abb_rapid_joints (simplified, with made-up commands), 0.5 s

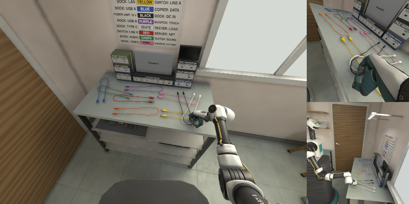R joints 23 17 78 48 -75 -27, 524 -250 815, -13 26 -96, 89 46 0, 7, tips 18 31 106, 18 63 108, 6 43 74, -10 41 66, -22 39 60. Torso joints 396. Base. Head 1 46. Camera 79 -3 1499, 68 2 -73, 2 -100 0
MoveAbsJ [22.5,17.2,77.8,48.0,-75.2,-26.8], v10, fine, tool0;
g_MoveTo 6.6;
Set_thumb [17.7,31.4,105.9];
Set_index [17.9,62.6,107.7];
Set_middle [6.3,43.4,74.1];
Set_ring [-9.7,40.6,65.9];
Set_little [-21.7,38.9,59.7];
Set_torso [396.2];
Set_base [0.0,0.0,0.0];
Set_head [1.3,46.1];

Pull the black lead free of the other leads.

MoveAbsJ [21.9,16.5,76.9,47.7,-73.9,-27.9], v30, fine, tool0;
g_MoveTo 6.8;
Set_thumb [17.7,31.2,106.0];
Set_index [17.8,62.7,107.8];
Set_middle [6.2,43.4,74.2];
Set_little [-21.5,38.9,59.8];
Set_head [1.3,46.0];
